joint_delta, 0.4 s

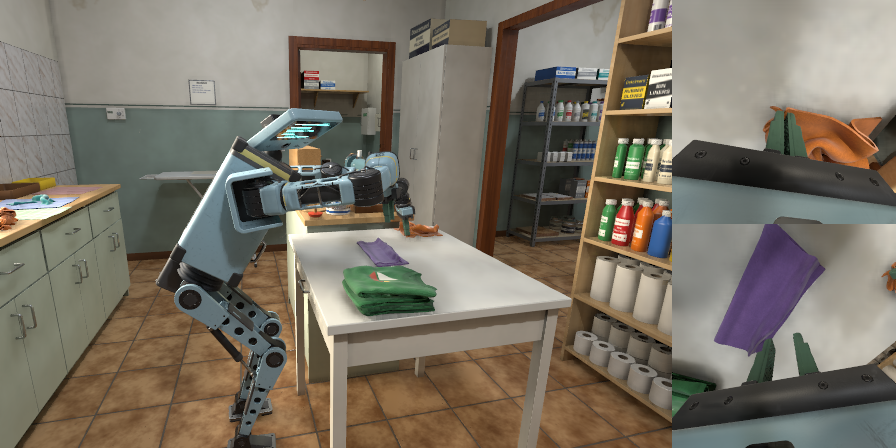R joints 131 30 -86 95 91 -96 -71, 556 -134 962, 13 -2 -99, 70 71 8, 27. L joints 126 -5 -120 28 -64 71 22, 723 66 842, 18 -3 -98, 14 99 0, 3. Torso joints 341. Base. Camera 28 -1446 1291, 23 94 -25, 97 -24 1

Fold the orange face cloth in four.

L569594487741482460609497
